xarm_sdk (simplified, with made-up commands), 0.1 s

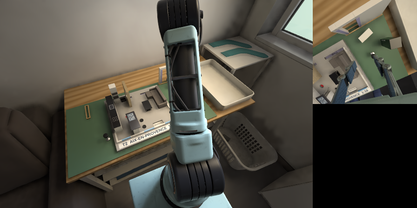R 570 -237 180, 0 0 -100, -18 -98 0, 60. Base. Camera -9 107 729, 58 -22 -78, -36 -93 0
arm.set_servo_cartesian([570.3, -237.2, 180.2, 179.7, 0.2, -10.4])
arm.set_gripper_position(371)
base.move(0.0, 0.0, 0.0)

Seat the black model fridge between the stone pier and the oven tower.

arm.set_servo_cartesian([570.4, -237.0, 180.1, 179.8, 0.3, -10.4])
base.move(0.8, -31.2, 0.1)
